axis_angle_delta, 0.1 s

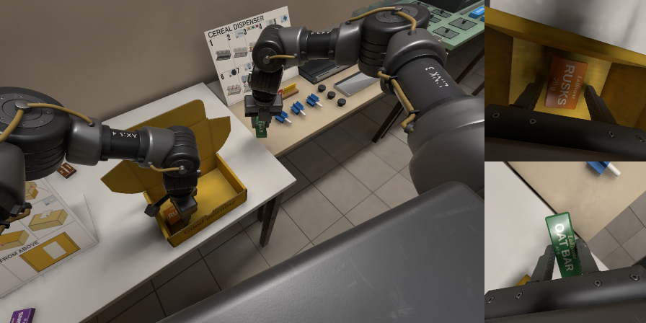R 605 -309 113, 17 -7 -98, -36 -93 0, 35. L 457 29 24, 9 20 -98, 97 21 14, 67. Base. Camera 117 -30 677, 53 -23 -81, -40 -92 0

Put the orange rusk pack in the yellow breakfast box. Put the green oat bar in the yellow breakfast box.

right position: -5.5 -0.7 2.1; rotation: 0.06 0.13 0.99 3.5; gripper: 3.3
left position: -0.1 0.0 0.2; rotation: -0.65 -0.70 -0.32 0.1
base: 0.0 0.0 0.0
